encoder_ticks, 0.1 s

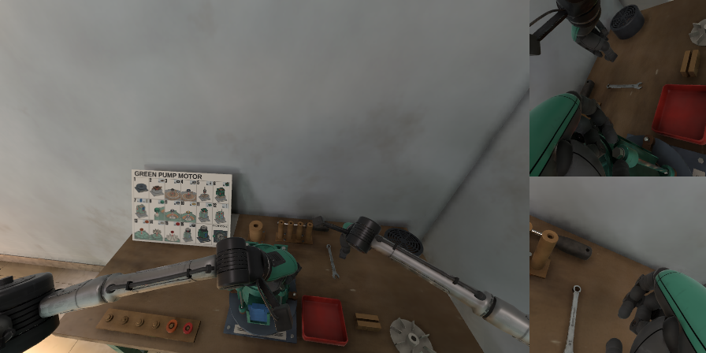R joints 40 44 -60 101 19 -75 74, 509 -199 144, 0 0 -100, 94 -34 0, 12, tips 17 28 106, 17 66 108, 6 43 74, -10 40 66, -21 39 60. L joints 41 42 -69 129 31 -68 34, 335 -4 209, 1 0 -100, -71 71 -1, 9, tips 17 -30 107, 18 -64 108, 7 -44 74, -10 -40 66, -21 -39 59. Torso joints 376. Base. Camera 98 10 693, 82 9 -57, 11 -99 0
2500,2547,1365,3198,2261,1196,2891,12,17,28,106,17,66,108,6,43,74,-10,40,66,-21,39,60,2510,2522,1263,3519,2406,1271,2437,9,17,-30,107,18,-64,108,7,-44,74,-10,-40,66,-21,-39,59,376,0,0,2048

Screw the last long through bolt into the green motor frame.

2500,2547,1365,3197,2261,1196,2891,12,16,28,106,17,66,108,6,43,74,-10,40,66,-21,39,60,2511,2521,1264,3520,2407,1270,2437,9,17,-29,107,17,-64,107,7,-44,74,-10,-40,66,-21,-38,59,376,0,0,2048
